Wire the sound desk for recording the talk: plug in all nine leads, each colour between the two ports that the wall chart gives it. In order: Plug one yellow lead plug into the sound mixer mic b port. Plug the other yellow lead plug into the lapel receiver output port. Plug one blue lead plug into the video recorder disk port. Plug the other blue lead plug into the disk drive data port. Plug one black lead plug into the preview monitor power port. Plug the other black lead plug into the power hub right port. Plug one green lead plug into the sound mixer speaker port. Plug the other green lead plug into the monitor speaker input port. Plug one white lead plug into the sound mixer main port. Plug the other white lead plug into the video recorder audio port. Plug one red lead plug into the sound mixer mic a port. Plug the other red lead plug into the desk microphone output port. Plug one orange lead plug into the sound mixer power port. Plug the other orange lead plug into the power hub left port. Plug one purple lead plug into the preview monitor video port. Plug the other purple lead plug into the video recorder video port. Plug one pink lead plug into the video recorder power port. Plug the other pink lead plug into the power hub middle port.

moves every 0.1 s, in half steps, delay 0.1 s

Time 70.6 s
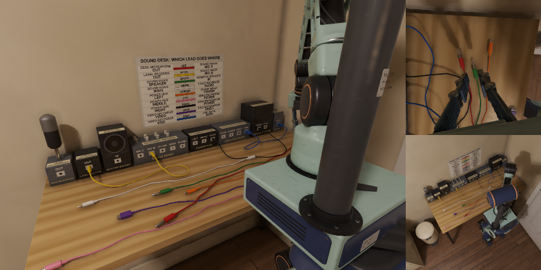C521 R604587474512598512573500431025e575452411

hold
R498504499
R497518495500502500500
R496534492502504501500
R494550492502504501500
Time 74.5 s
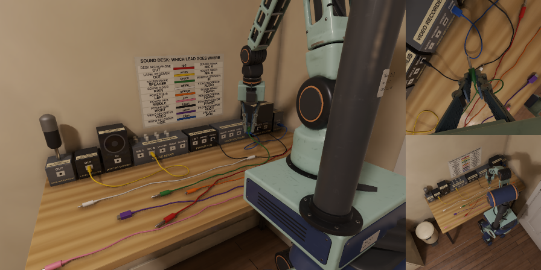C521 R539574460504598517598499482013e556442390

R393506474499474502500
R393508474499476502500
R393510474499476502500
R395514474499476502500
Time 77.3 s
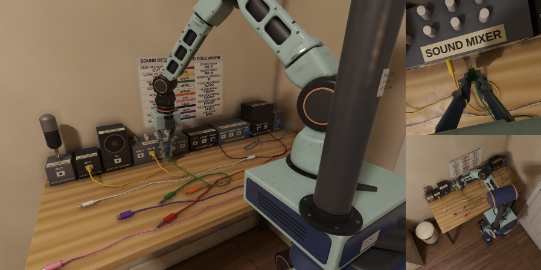C521 R461595451492598515588500547013e521464410

R488500524
R489498522
R489498522
R489498520
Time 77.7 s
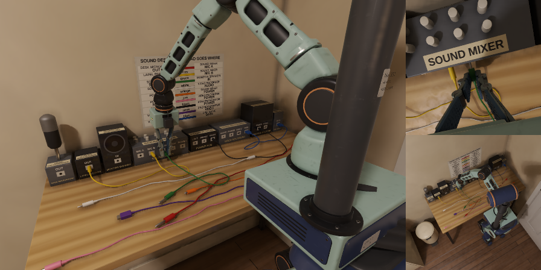C521 R460595455493599515588500548013e520467412

R486498523
R484498529
R485496527
hold
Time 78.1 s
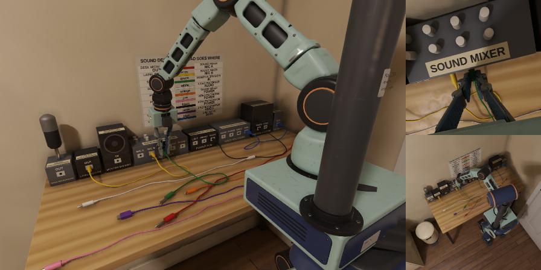C521 R458595457493599514588500547013e520469414

hold
R496500505
R501502496
R502502494
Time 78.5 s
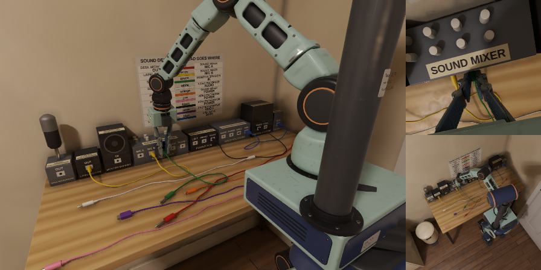C521 R458595457492599515588500547013e520468413

R504500495
hold
hold
R501500496498500499510
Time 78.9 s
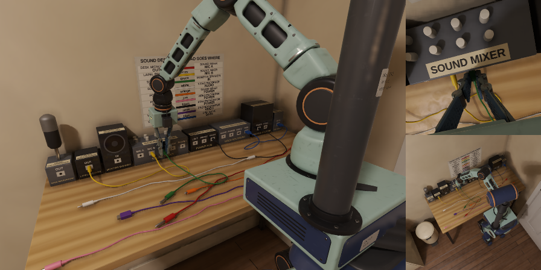C521 R458595457491598516588500547013e520467413

R501496496
R504478495500500500500
R506460487500498500500
R508452475500486500500
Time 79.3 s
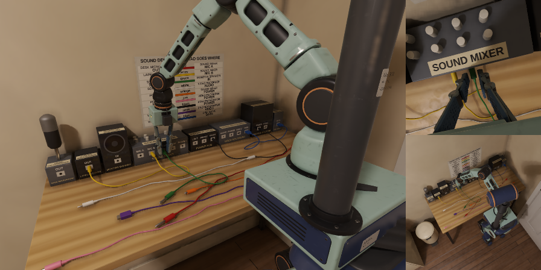C521 R459591456491598515588500548024e522464411

R509460465500474500500e536468486
R510474463500468500500e533476494
R507488465500464500500e525484500
R505498466500462500500
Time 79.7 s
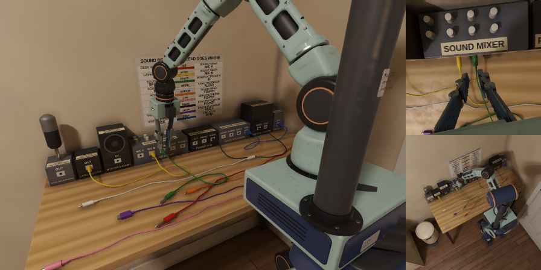C521 R461584448488598513574500567024e529459409

R505500466500462500500
R505500466498464499500
R505500466498464499500
R505502464500462500500
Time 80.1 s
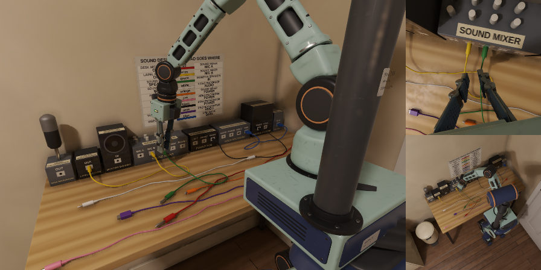C521 R462584440485598509552500585024e533457410

R507502465500462500500
R507500465500464500500
R507500465500464500500
R508500463500464500500
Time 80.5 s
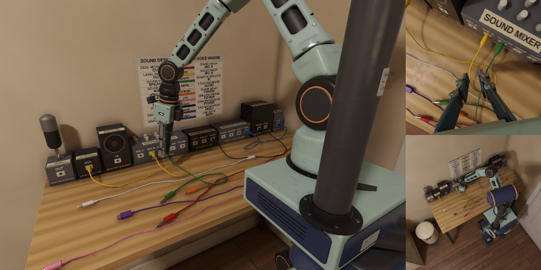C521 R463585432483598505526500596024e537456410

R506502462498462499500
R506502462498462499500
R507502465500464500500
R508502463500464500500
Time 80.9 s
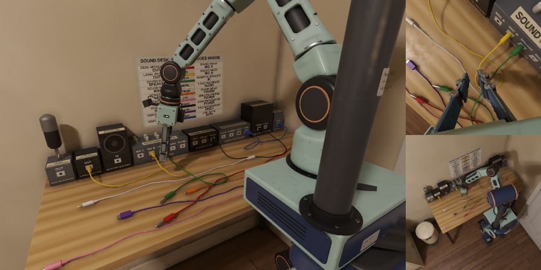C521 R465585424482598500498500600024e540456412

R508502463500462500500
R509504461498462499500
R509502461498464499500
R509502461500464500500
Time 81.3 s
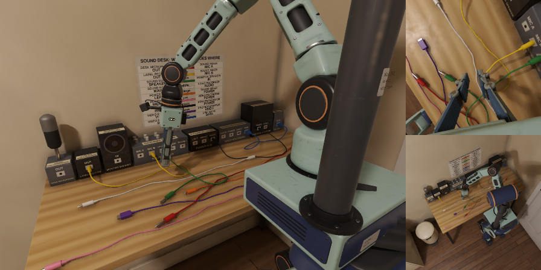C521 R466585416483598495470500595024e542456413

R509504461500462500500
R508502463500462500500e507512517
R508502463500464500500
R508502463500464500500
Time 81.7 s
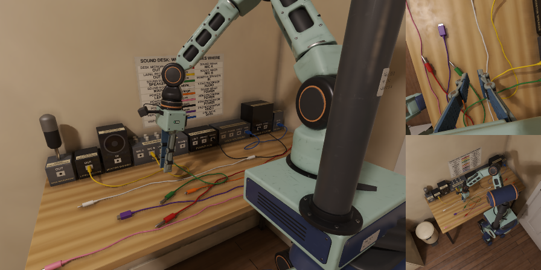C521 R468586407485598491444499583024e543458416

R506502462498464499500
R508502463498464499500
R509502465500466500500
R506502468500472500500
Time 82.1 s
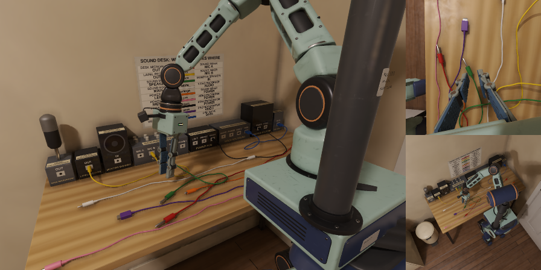C521 R470586399489598487424500565024e543459418

R503502478500478500500
R502502488500486500500
R502500494
hold
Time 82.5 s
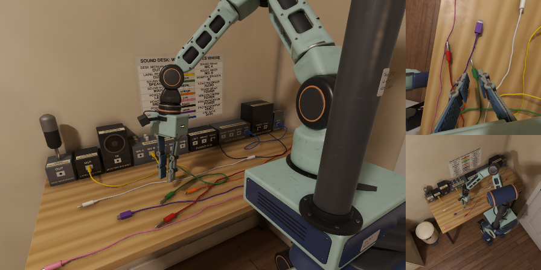C521 R471587396490599486417500556024e542460418

hold
hold
R503518505
R505536510500498500500
R507552511
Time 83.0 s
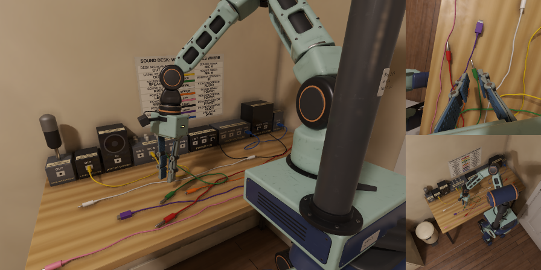C521 R471589396490599486417500556024e541462420

R507560511
R504554508
R501538503
R500526500500500500500
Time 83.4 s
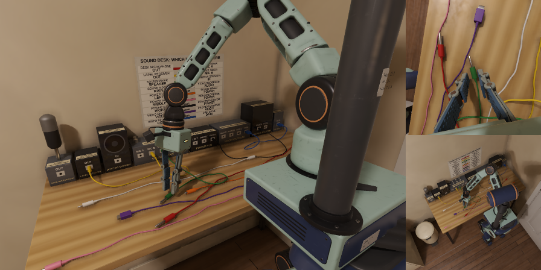C521 R472601398491598485417500555024e535467423

R500520500
hold
hold
R500506500500500500490
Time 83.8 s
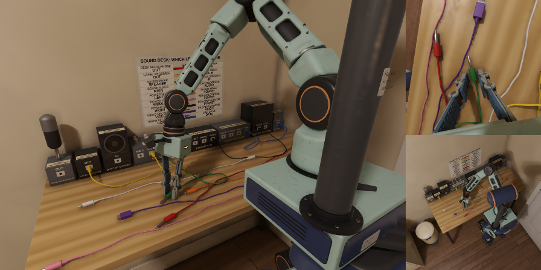C521 R472604398490598486417500555024e534468423

R500506500500500500490
R500504500500502500490
R498504499500502500483
hold
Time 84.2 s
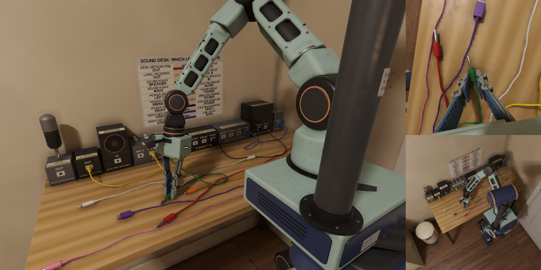C521 R472604398490599486417500556014e533468423

hold
hold
hold
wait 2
R492490504500506500500
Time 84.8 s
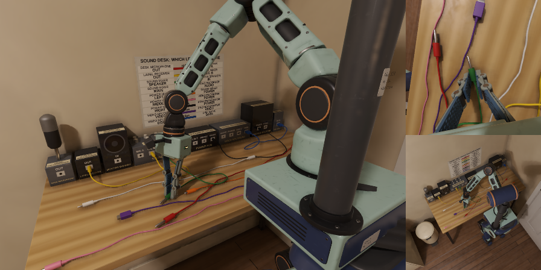C521 R472604398491599486417500556014e533468423

R487474506500516500500
R482460511500526500500
R477454513500532500500
R470458514498536499500
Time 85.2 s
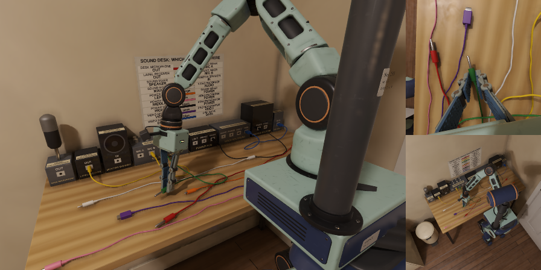C521 R468596400488599488428500570014e536463419

R468466513498536499500
R468474515500536500500
R470482515500536500500
R468486515500538500500e486494485
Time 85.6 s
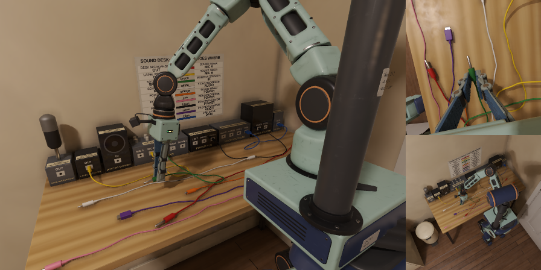C521 R461590404485599491451500587014e534460414

R468492515500538500500
R466496514502536501500
R466496514501536503500
R466496514500536500500
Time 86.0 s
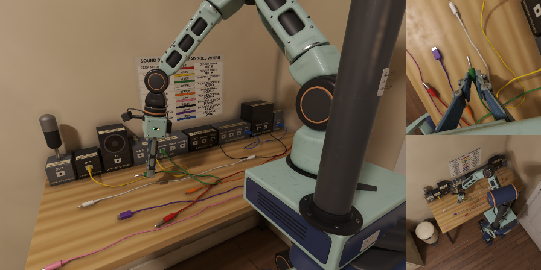C521 R454589407483598496477500597014e529460411

R467496517500536500500
R468498515500538500500
R466498514502538501500
R466498514502536501500
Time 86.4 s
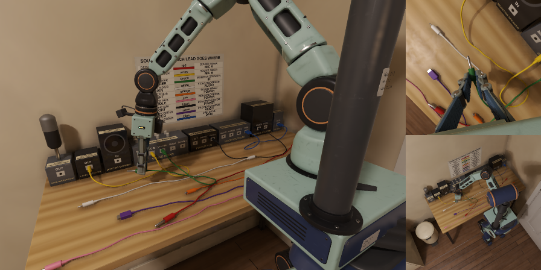C521 R447588410483599501506500600014e523460407

R466498514500538500500
R466498514500538500500
R466498514500536500500
R468498515502536501500
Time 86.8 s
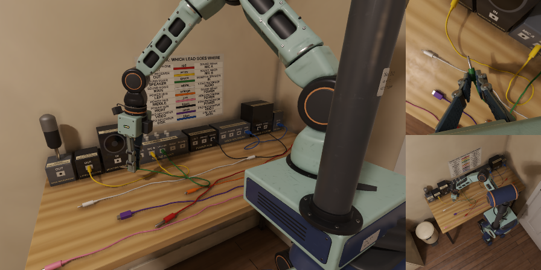C521 R439588414484599505533500594014e517462403

R468496515502538501500
R466498514500538500500
R466498514500536500500
R468498515502536501500
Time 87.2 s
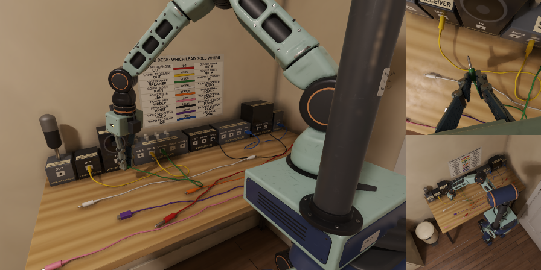C521 R432587417486599510559500581014e510465399

R468498515502536501500
R470502514499536502500
R474506517499534502500
R478514516500530500500
